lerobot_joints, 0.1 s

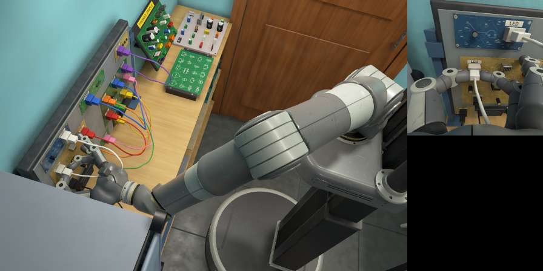R joints -57 69 -20 97 73 -72 109, 733 335 1104, 100 -1 -8, -1 -100 1, 15, tips 0 -21 157, 30 96 176, 0 17 160, -30 95 176. Torso joints 985. Base. Camera 340 651 1946, 8 -56 -83, -94 -31 11
{"j1.pos": -57.2, "j2.pos": 69.1, "j3.pos": -20.3, "j4.pos": 97.1, "j5.pos": 72.8, "j6.pos": -72.4, "j7.pos": 109.3, "grip.pos": 10, "thumb_x.pos": 0.0, "thumb_y.pos": -21.2, "thumb_z.pos": 157.3, "index_x.pos": 30.3, "index_y.pos": 95.9, "index_z.pos": 175.9, "middle_x.pos": 0.0, "middle_y.pos": 17.1, "middle_z.pos": 159.6, "ring_x.pos": -30.3, "ring_y.pos": 94.9, "ring_z.pos": 176.0, "t1.pos": 985.2, "forward.pos": 0.0, "left.pos": 0.0, "turn_left.pos": 0.0}

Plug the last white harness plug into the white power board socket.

{"j1.pos": -57.1, "j2.pos": 69.1, "j3.pos": -20.3, "j4.pos": 96.9, "j5.pos": 72.8, "j6.pos": -72.3, "j7.pos": 109.2, "grip.pos": 13, "thumb_x.pos": 0.0, "thumb_y.pos": -23.3, "thumb_z.pos": 157.2, "index_x.pos": 30.3, "index_y.pos": 95.4, "index_z.pos": 175.9, "middle_x.pos": 0.0, "middle_y.pos": 19.4, "middle_z.pos": 159.6, "ring_x.pos": -30.3, "ring_y.pos": 94.6, "ring_z.pos": 176.1, "t1.pos": 985.1, "forward.pos": 0.1, "left.pos": 0.0, "turn_left.pos": 0.0}
